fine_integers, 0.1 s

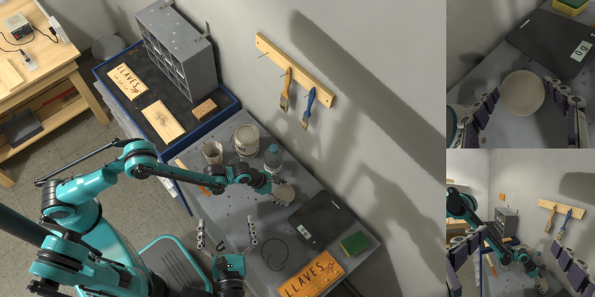R 407 -289 520, 55 83 -7, 83 -56 -5, 116. L 724 -209 52, 50 -41 -77, -63 -78 0, 87. Camera 272 -596 1509, 23 43 -87, 79 -61 -9
40671,-28881,51990,-17021,-8600,-15466,11600,72443,-20898,5214,25962,-9191,9381,8681

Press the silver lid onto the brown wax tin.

40683,-28885,51984,-17014,-8619,-15475,11598,72444,-20887,4619,25968,-9192,9369,6967
